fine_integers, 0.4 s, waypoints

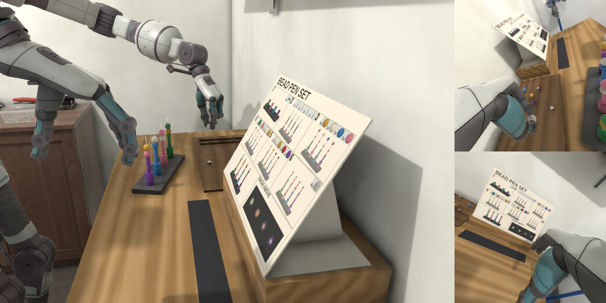R 489 -349 288, 0 0 -100, 100 0 0, 119, tips 21 -14 152, 30 130 154, 6 130 155. L 645 306 135, 0 1 -100, -67 75 1, 4, tips 21 -39 153, 24 -73 155, 8 -55 81. Base. Camera 720 -845 482, -1 93 -37, 100 1 -1
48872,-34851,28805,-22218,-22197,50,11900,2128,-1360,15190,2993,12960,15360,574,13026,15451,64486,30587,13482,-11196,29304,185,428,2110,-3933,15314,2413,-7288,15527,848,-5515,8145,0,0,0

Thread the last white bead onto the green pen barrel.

48870,-34851,28837,-22227,-22204,64,11900,2124,-1353,15192,2996,12954,15362,572,13023,15453,56169,28828,18233,-14318,27940,140,0,2227,-4623,15137,2509,-6594,15335,847,-5513,8128,15,3,1
